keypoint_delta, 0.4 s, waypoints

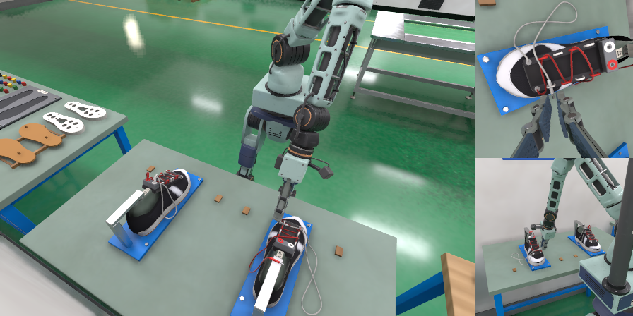R 131 584 365, -21 89 -40, -41 -45 -79, 12. Base. Camera 698, 1 71 71, 100 -2 0

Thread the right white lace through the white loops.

R500513493499500500499500500 B500500500
